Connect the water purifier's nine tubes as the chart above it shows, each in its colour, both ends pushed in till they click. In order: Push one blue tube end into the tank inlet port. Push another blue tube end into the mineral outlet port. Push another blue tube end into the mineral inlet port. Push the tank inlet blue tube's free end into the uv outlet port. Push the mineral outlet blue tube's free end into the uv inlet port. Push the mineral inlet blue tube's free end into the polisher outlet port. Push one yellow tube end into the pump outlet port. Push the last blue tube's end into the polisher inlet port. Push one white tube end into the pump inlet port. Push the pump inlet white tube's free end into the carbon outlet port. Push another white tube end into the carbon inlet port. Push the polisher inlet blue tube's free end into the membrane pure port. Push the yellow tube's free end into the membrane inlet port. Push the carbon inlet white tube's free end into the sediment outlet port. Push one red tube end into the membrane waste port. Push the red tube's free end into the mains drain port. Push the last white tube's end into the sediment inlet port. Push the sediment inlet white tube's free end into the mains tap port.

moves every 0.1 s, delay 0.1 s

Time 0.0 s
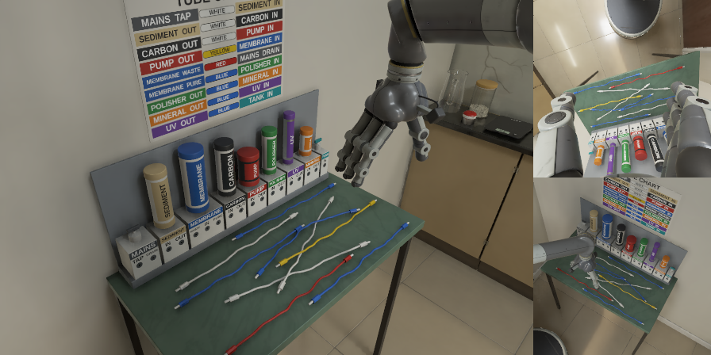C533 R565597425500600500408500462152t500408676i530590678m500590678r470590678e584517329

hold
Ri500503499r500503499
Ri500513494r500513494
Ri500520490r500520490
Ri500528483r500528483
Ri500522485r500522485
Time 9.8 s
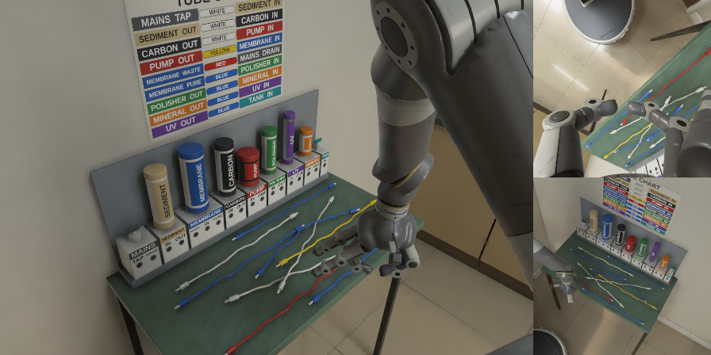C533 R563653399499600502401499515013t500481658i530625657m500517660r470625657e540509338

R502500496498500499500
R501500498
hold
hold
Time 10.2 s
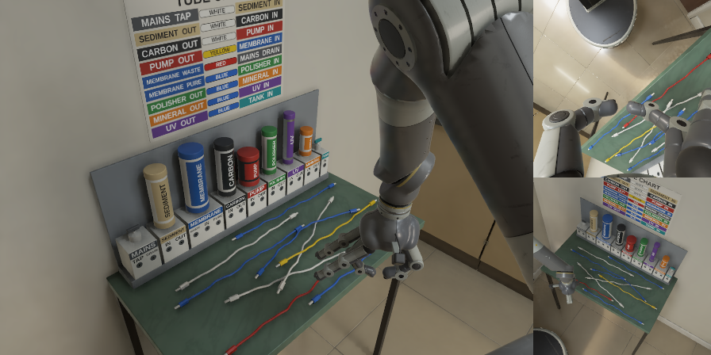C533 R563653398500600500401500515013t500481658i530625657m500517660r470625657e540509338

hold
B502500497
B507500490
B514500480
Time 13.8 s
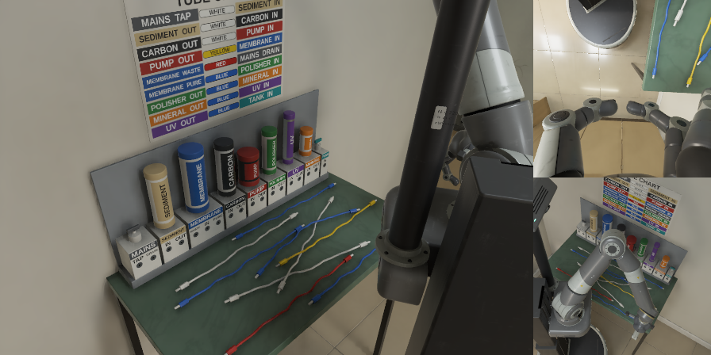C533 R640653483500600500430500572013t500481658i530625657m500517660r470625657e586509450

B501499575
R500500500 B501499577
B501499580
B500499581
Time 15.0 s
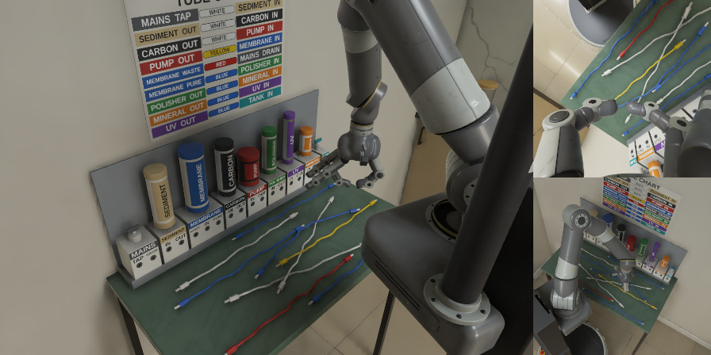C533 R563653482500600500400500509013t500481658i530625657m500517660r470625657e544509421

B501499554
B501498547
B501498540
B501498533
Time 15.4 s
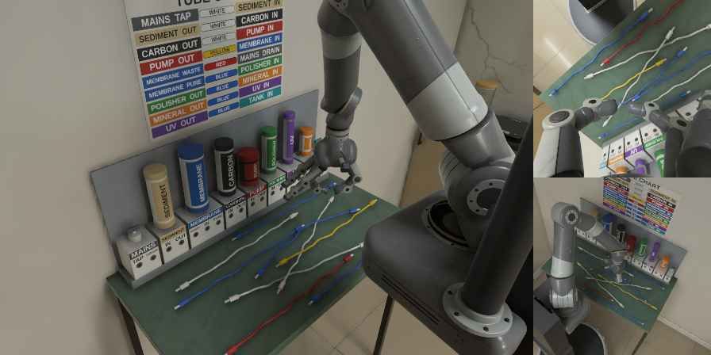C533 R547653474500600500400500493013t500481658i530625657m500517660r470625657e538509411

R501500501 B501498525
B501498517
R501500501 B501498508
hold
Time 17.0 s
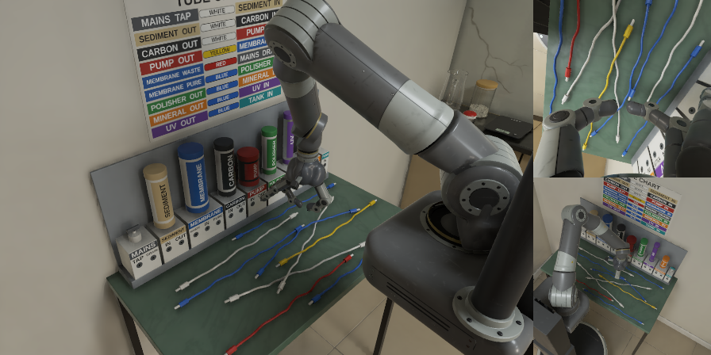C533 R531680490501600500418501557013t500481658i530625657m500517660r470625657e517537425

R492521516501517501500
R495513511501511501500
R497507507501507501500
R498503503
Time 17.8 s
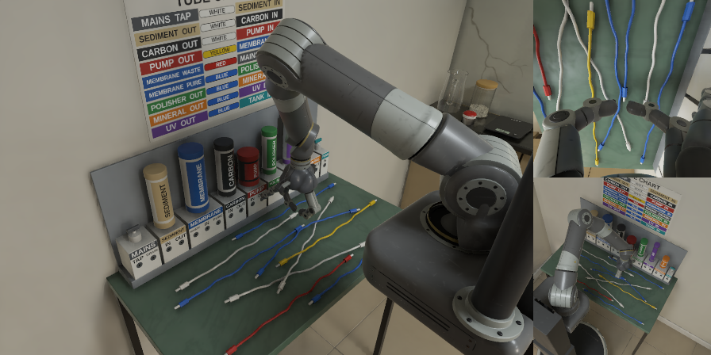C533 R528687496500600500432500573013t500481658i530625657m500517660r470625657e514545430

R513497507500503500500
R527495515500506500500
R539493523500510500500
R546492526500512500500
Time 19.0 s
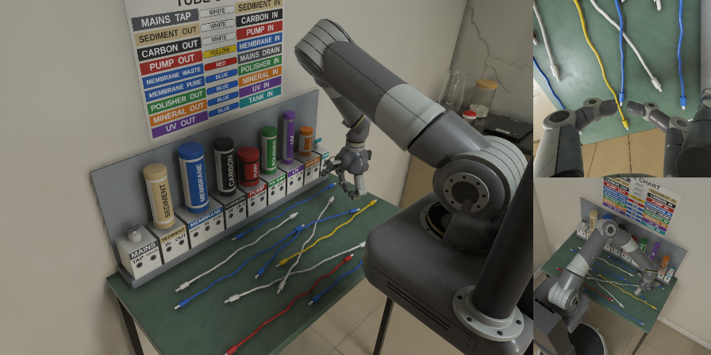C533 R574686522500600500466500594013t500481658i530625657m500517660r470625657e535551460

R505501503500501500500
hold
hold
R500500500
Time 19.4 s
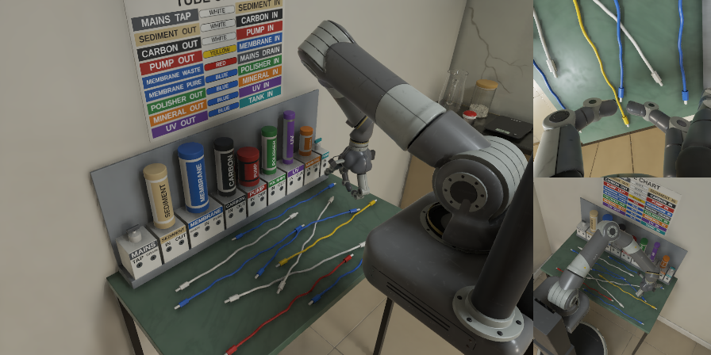C533 R575687522500600500467500594013t500481658i530625657m500517660r470625657e536552461

hold
hold
hold
R495507498
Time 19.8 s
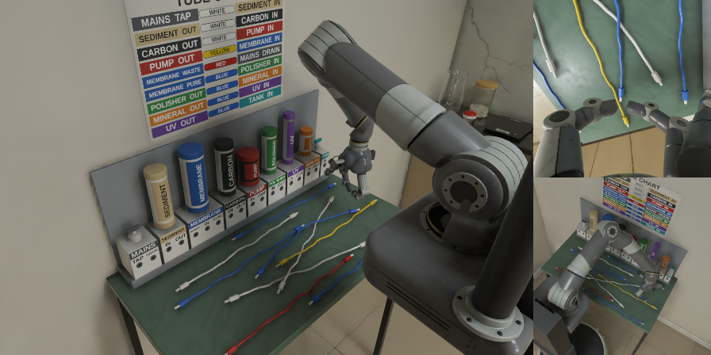C533 R576687522500600500467500594013t500481658i530625657m500517660r470625657e536552461

R489516496
R484522494
R483525494
R485527495501500499500
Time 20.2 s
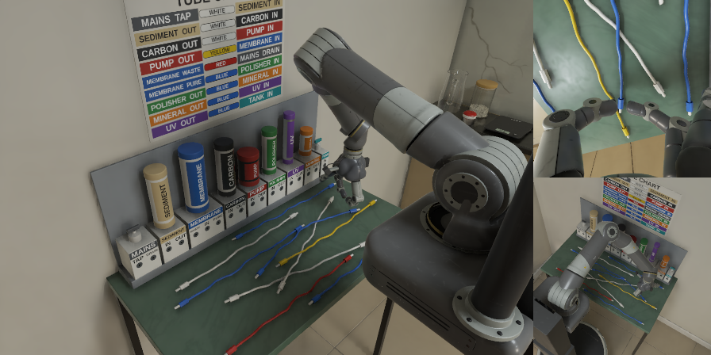C533 R570694521500600500467500594013t500481658i530625657m500517660r470625657e533555461

R488527496
R493522497
R498515499
R500509500
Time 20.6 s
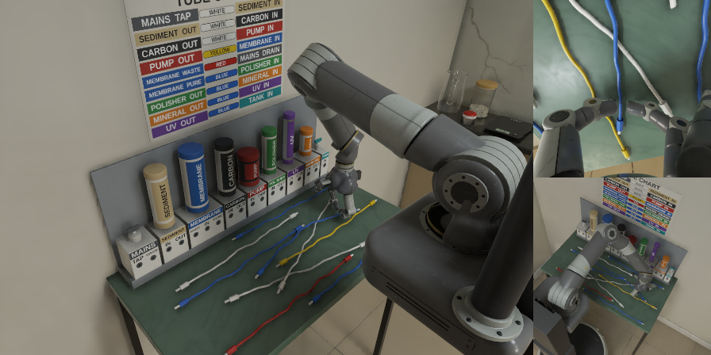C533 R566705519501600500467500594013t500481658i530625657m500517660r470625657e531564461

R500505499
R500502500
hold
hold
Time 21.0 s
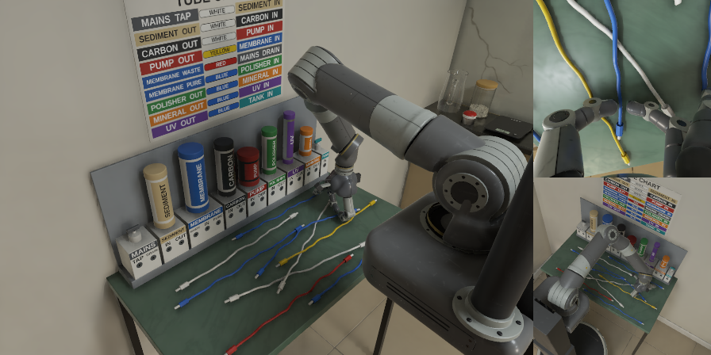C533 R566707519501600500467500594013t500481658i530625657m500517660r470625657e531565462

hold
R500500499
R500502499
R500503500500500501500
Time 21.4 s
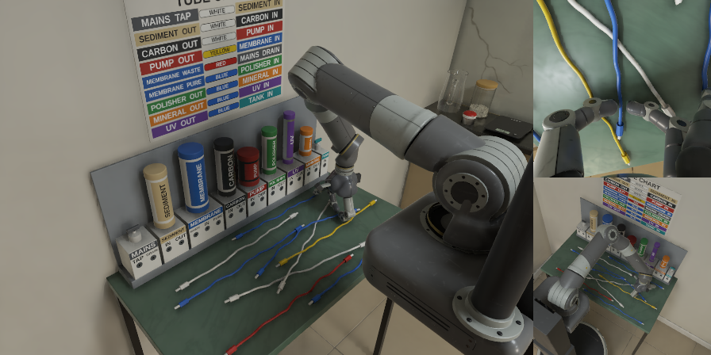C533 R566707519500600500467500594013t500481658i530625657m500517660r470625657e531565462

R500503500
R500502500
R500502500
R500503500
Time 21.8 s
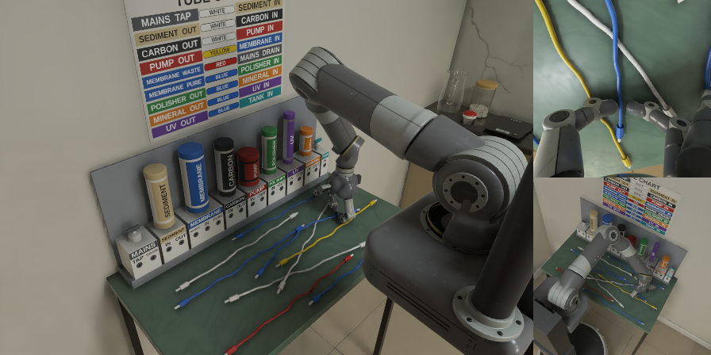C533 R566708519500600500467500594013t500481658i530625656m500517660r470625657e531566463

R500503500
R500504500i500499501
R500500500
hold
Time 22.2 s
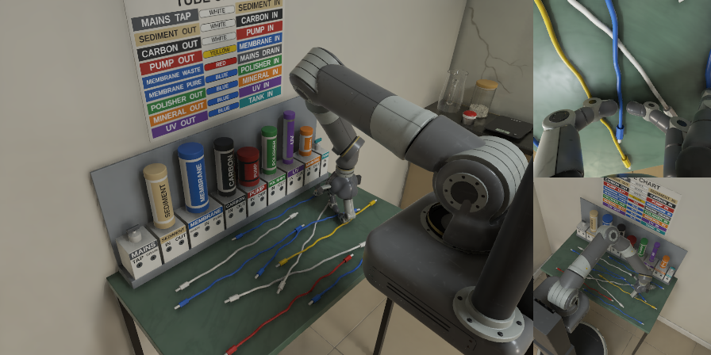C533 R566708519499600501467499594013t500481657i530625656m500517660r470625657e532566463

hold
hold
hold
Ri500499501
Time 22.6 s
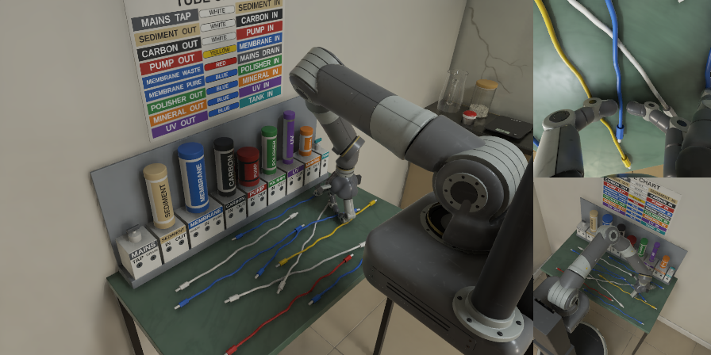C533 R566708519499600501467499594013t500481658i530625657m500517660r470625657e532566463

Rt500496500m500504500
R503496502498500499500t500495500
R507493503496500498500t500494500
R510495504497500498500t500498500
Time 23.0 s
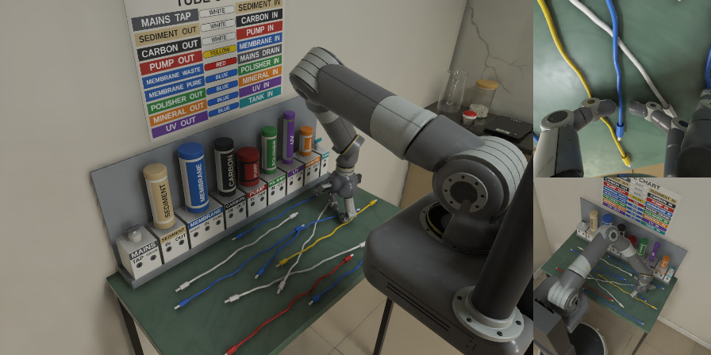C533 R567707519500600499466501594019t500478658i530625657m500520660r470625657e532566463

R511498504
R514500504
R516500506
R515500506
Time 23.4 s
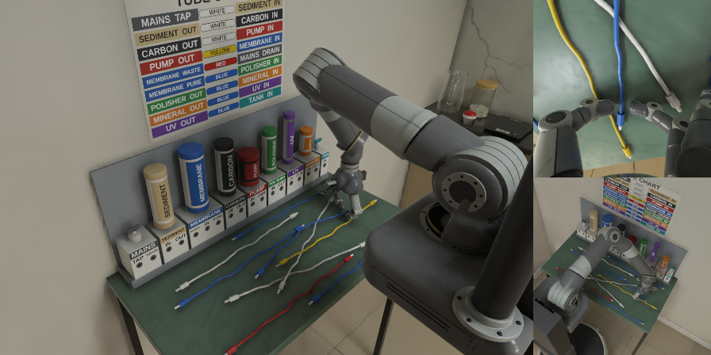C533 R573706521502600497467504594021t500476658i530624657m500521660r470625657e534567465

R512500504i500500499
R509500502
R505500503i500501499
R501500505500498500500
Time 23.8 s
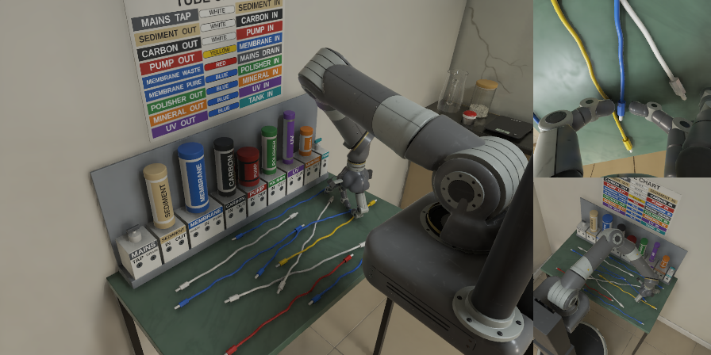C533 R577706523502600497466504594021t500476658i530624657m500521660r470625657e537567467

R498500506499497500500
R496499509500496500500
R495500511500495500500
R495500512500494500500
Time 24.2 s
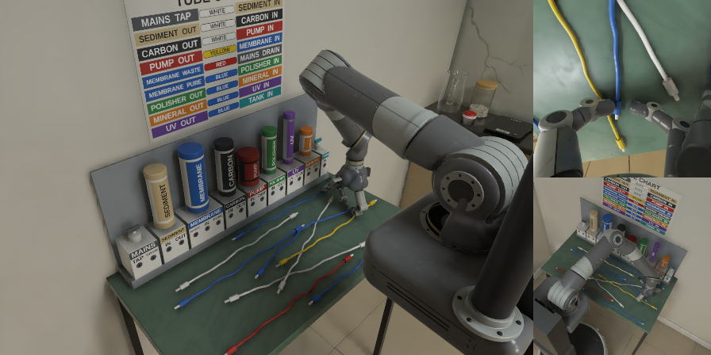C533 R576706527502600496461504592021t500476658i530625657m500521660r470625657e538569468

R495500511500494500500
R496500509500495500500
R496500506500497500500
R494499498
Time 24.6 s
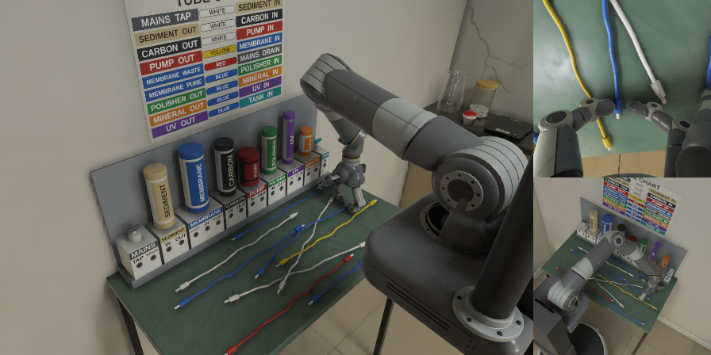C533 R574707531502600496454504589021t500476658i530625657m500521660r470625657e538571469

R491499490m500499500
R491498488502500501500t500502499i500497502m500496498r500497502
R493498491504500502500t500501500i500499500m500499500r500499500
R496499496i500501500
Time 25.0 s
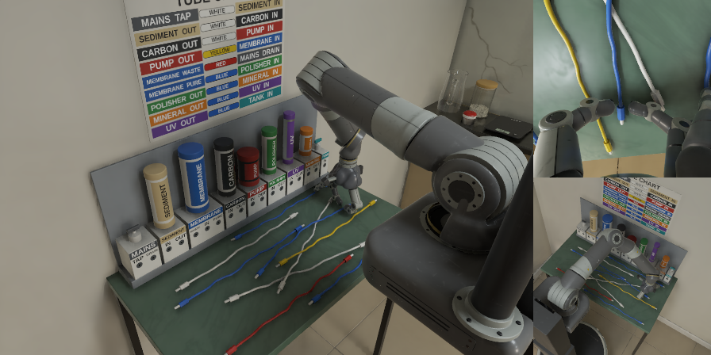C533 R571706527501600499454501589018t500477657i530623658m500519659r470623658e535567466

Rr500502499
R500500500r500501500
hold
Rr500499501
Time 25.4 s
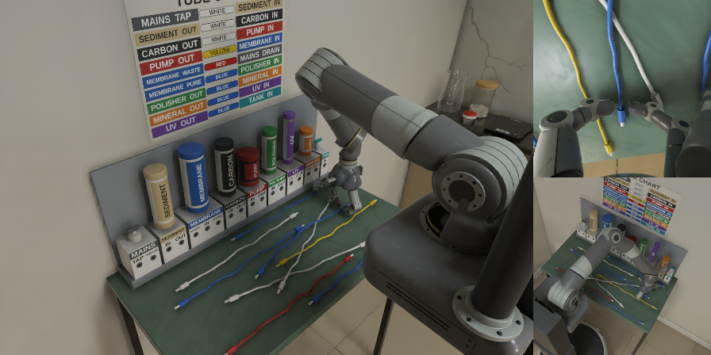C533 R570706527500600500454500589019t500477658i530625657m500520660r470625657e535567466

hold
hold
R500502499503494502500t500501499m500498499
R501504498506490504500t500505498i500496504m500492497r500498502
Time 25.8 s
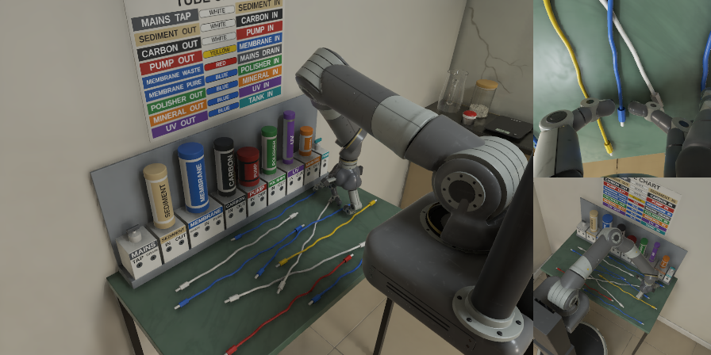C533 R570706527500600500453500588019t500477658i530625657m500520660r470625657e535567466

R502505498505493503500t500502499i500500501m500497499r500499500
R500505500t500506498i500495504m500492496r500497502
R499504501t500500501i500501499m500500501r500501499
R500503500t500503499i500499501m500495498r500501499
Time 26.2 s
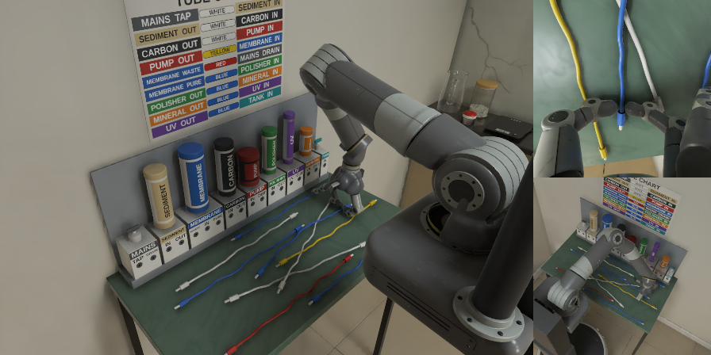C533 R570708526496600506445493584008t500482656i530619662m500513657r470619662e537566467

R502501501t500499501i500506495m500502502r500506495
R503500502t500503499i500502498m500496499r500503498
R503500502t500508497i500498501m500489495r500499500
R503501502t500513493i500494505m500481489r500494505
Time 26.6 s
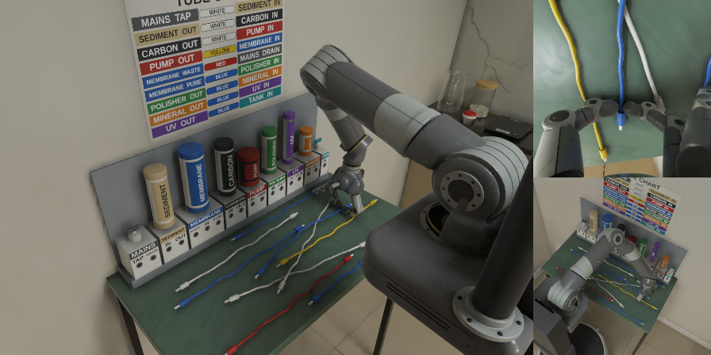C533 R571708527496600506446493584005t500483656i530621660m500511657r470622660e538566467

R502500502t500514493i500493505m500480488r500492506
R502499501t500511495i500494504m500485492r500492506
Rt500508497i500494504m500490496r500492506
R500499500t500507498i500497502m500492497r500492505
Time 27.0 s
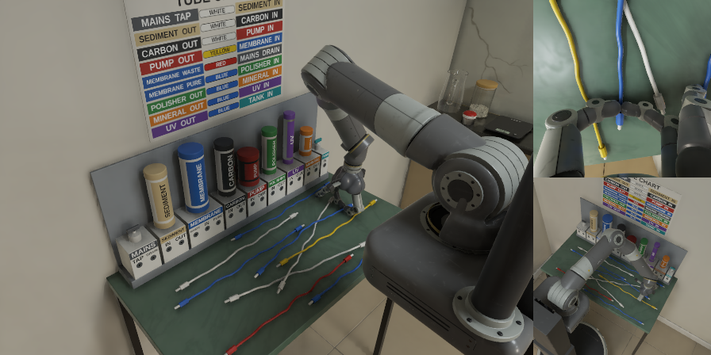C533 R572708528496600506446493584000t500485657i530609669m500508657r470613667e539566468

R500496499t500508496m500490495r500492505
R500490499t500510495m500487493r500494504
R500480500i500502499m500486492r500493504
R500471500t500510494r500495502
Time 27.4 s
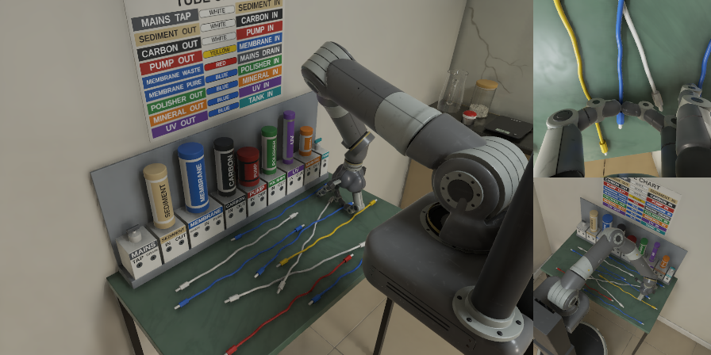C533 R572703528496600506446493584000t500486658i530604673m500508658r470604673e538562467

R500471500t500509495i500503498m500487493r500498501
R500477500m500488494r500497501
R500488500t500508496m500489495r500496502
Rr500496501
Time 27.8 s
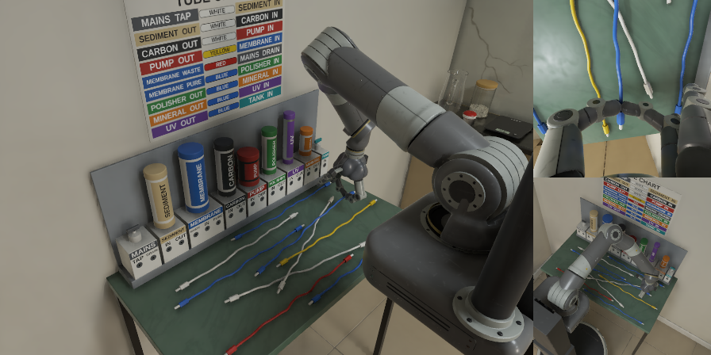C533 R572694527496600506446493584000t500486658i530607671m500508659r470600674e538556464

R500500500i500499500r500497501
Rr500497501
R501497500500499500500i500498501
R506485501500496499500t500509495i500495503
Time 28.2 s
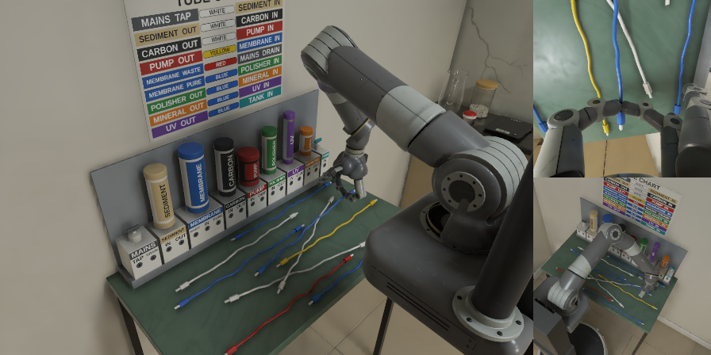C533 R572693527496600506445493583000t500486659i530606671m500508659r470595676e538555464

R514473501499492499500
R528467502498484499500t500509494m500487493
R541470504498476498500t500511493m500485491
R542480508497472497500t500513492m500482489
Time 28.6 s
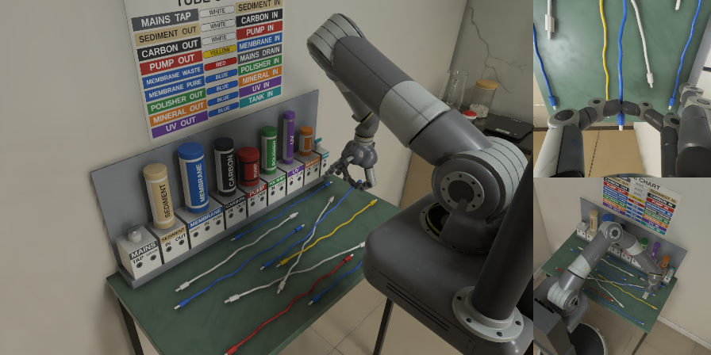C533 R581682528497600504431495572000t500486659i530601674m500508659r470594676e541549463

R534492511497471496500t500514491m500480487
R518499515498470495500t500516489m500478485
R504500518499469495500t500517488m500476483
R493501520500469495500
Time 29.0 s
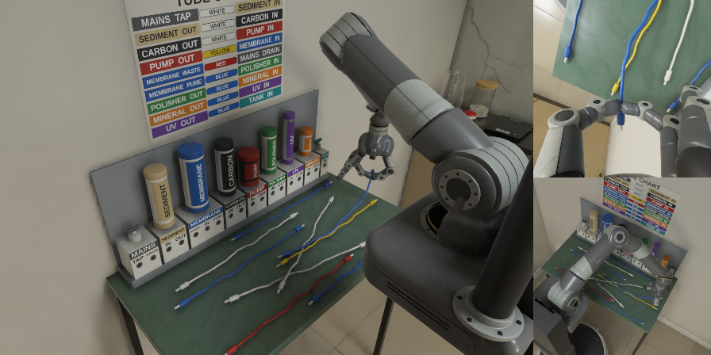C533 R593678534502600500406502533000t500486659i530601674m500508659r470594676e547549468

R486503522501470495500
R482504523502470496500
R480503523503470496500
R480503523503470496500
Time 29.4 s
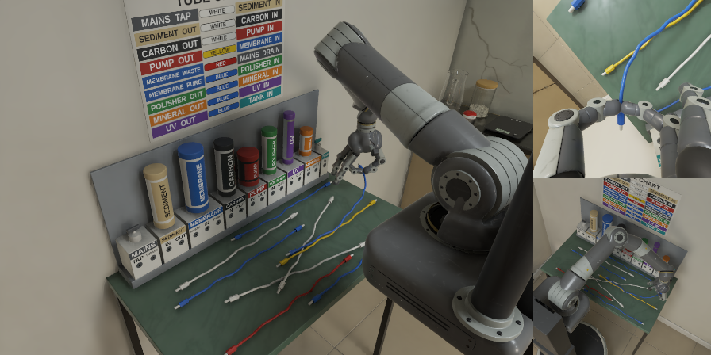C533 R587679544508600504401508487000t500486659i530601674m500508659r470594676e545554469

R480505524503470496500
R478508526504470497500
R477511527504471498500
R480514523503477499500
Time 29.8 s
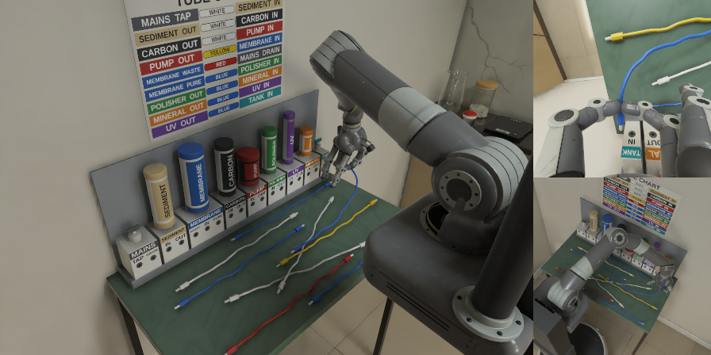C533 R578682555509599512418515444000t500487659i530601674m500508659r470594676e543559469

R483515519503485499500
R489513513502493500500
R494510507
R498505502501500501500
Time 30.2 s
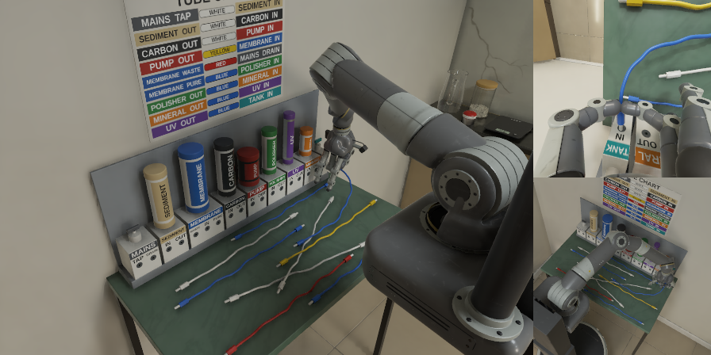C533 R571689563508598516431517429000t500487659i530601674m500508659r470594676e544567472

Rt500515490i500499500m500480487r500499501
Rt500511493i500497501m500485491r500496502
Rt500509495m500488494r500497501
Ri500497501r500499500
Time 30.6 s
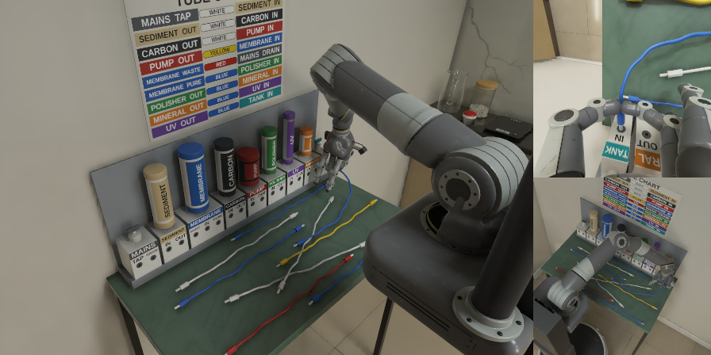C533 R571689563507598517431517430000t500486659i530599675m500508659r470592677e544566472

Rt500509494i500497501r500502499
Ri500497501
Ri500498501
R500500501
